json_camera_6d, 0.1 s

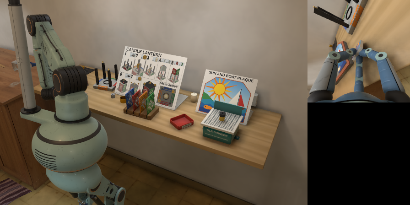R -448 -55 1723, 38 -3 93, -18 98 10, 5, tips 0 -14 147, 8 5 144, -6 5 145. Base. Camera 848, -2 -86 -51
{"arm": {"position": [-0.448, -0.055, 1.723], "rotation": [0.908, 0.204, -0.365, -0.178, 0.979, 0.103], "gripper": 0.005, "thumb": [0.000, -0.014, 0.147], "index": [0.008, 0.005, 0.144], "middle": [-0.006, 0.005, 0.145]}, "base": [0.000, 0.000, 0.000]}

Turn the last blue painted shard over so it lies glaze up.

{"arm": {"position": [-0.448, -0.055, 1.723], "rotation": [0.908, 0.204, -0.365, -0.178, 0.979, 0.103], "gripper": 0.000, "thumb": [0.000, -0.009, 0.145], "index": [0.008, 0.003, 0.143], "middle": [-0.004, 0.002, 0.144]}, "base": [0.000, 0.000, 0.000]}
